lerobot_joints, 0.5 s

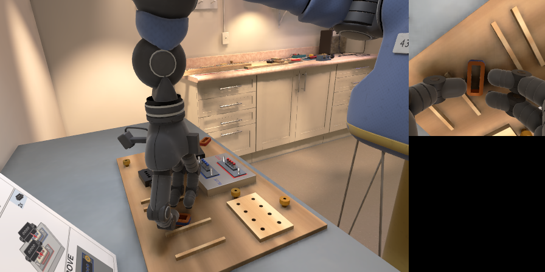R joints 111 24 -115 113 -68 11 -59, 681 -50 28, 0 0 -100, -56 -83 0, 23, tips 0 -24 159, 15 22 160, -15 22 160. Torso joints 608. Camera 749 333 319, -30 -89 -36, -94 34 -6
{"j1.pos": 111.3, "j2.pos": 24.3, "j3.pos": -115.3, "j4.pos": 113.2, "j5.pos": -67.8, "j6.pos": 11.2, "j7.pos": -59.3, "grip.pos": 15, "thumb_x.pos": 0.0, "thumb_y.pos": -23.9, "thumb_z.pos": 158.9, "index_x.pos": 15.2, "index_y.pos": 22.2, "index_z.pos": 160.4, "middle_x.pos": -15.2, "middle_y.pos": 21.9, "middle_z.pos": 160.0, "t1.pos": 607.5}

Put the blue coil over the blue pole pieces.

{"j1.pos": 110.7, "j2.pos": 24.2, "j3.pos": -115.5, "j4.pos": 113.1, "j5.pos": -67.6, "j6.pos": 10.5, "j7.pos": -59.3, "grip.pos": 15, "thumb_x.pos": 0.0, "thumb_y.pos": -23.8, "thumb_z.pos": 158.9, "index_x.pos": 15.2, "index_y.pos": 22.4, "index_z.pos": 160.3, "middle_x.pos": -15.2, "middle_y.pos": 22.0, "middle_z.pos": 159.9, "t1.pos": 607.6}
